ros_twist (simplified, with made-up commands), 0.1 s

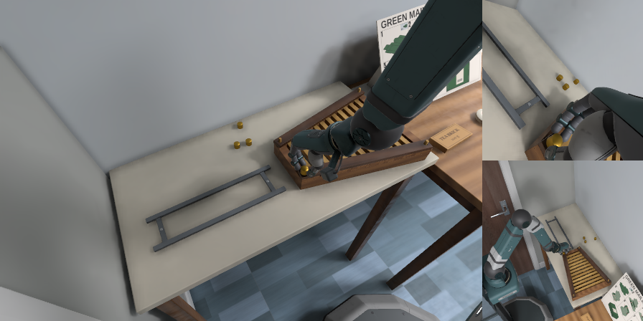R 509 72 73, 0 0 -100, 99 12 0, 17, tips 15 30 124, 24 62 125, 6 61 125. Base. Camera 222 357 594, 58 -25 -78, -49 -87 -9

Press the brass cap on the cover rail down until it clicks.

twist: {linear: {x: 0.012, y: 0.000, z: 0.052}, angular: {x: 0.00, y: 0.00, z: 0.00}}
gripper: {position: 0.017}
thumb: {thumb_x: 0.000, thumb_y: 0.000, thumb_z: 0.000}
index: {index_x: 0.000, index_y: 0.000, index_z: 0.000}
middle: {middle_x: 0.000, middle_y: 0.013, middle_z: -0.001}
cmd_vel: {linear: {x: 0.000, y: 0.000}, angular: {z: 0.00}}
